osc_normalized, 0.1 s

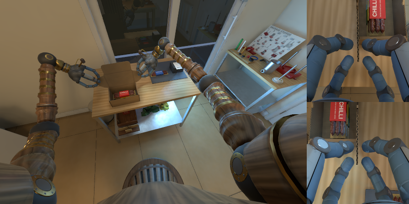R 828 2 181, -10 65 -76, 78 -42 -46, 28, tips 0 -24 179, 24 0 179, 0 24 179, -24 0 179. L 777 344 182, 10 -65 -76, -63 -63 45, 30, tips 0 24 179, 25 0 179, 0 -25 179, -27 0 179. Base. Camera 112 -8 756, 58 -8 -81, -13 -99 0

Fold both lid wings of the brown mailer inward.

[0.000, 0.000, 0.000, -0.001, 0.007, 0.000, 0.81, 0.000, 0.010, 0.000, -0.011, 0.000, 0.000, 0.000, -0.011, 0.000, 0.011, 0.000, 0.000, 0.000, 0.000, 0.000, 0.000, 0.000, 0.000, 0.79, 0.000, -0.010, 0.000, -0.009, 0.000, 0.000, 0.000, 0.009, 0.000, 0.007, 0.000, 0.000, 0.000, 0.000, 0.000]
